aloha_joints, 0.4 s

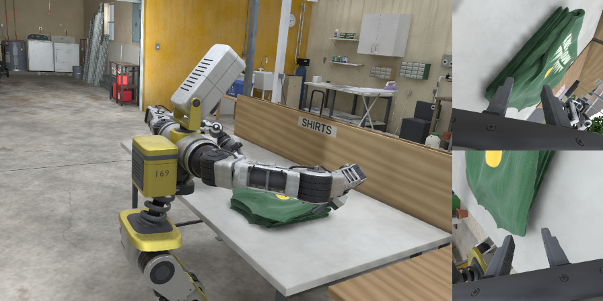R joints 99 61 -105 90 -43 76 -20, 436 -225 928, -17 65 -74, 58 -54 -61, 42. L joints 104 84 -113 117 -56 42 54, 418 234 928, 33 -69 -64, 48 -46 75, 43. Torso joints 346. Base. Camera -463 -1200 1465, 47 84 -27, 88 -46 8
[1.819, 1.467, -1.965, 2.046, -0.984, 0.738, 0.937, 0.39, 1.722, 1.069, -1.833, 1.563, -0.756, 1.329, -0.353, 0.38, 0.346, 0.000, 0.000, 0.000]

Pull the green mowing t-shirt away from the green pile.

[1.710, 1.479, -1.965, 1.987, -0.707, 0.751, 0.466, 0.40, 1.634, 1.129, -1.836, 1.575, -0.633, 1.267, -0.302, 0.41, 0.346, 0.000, 0.000, 0.000]
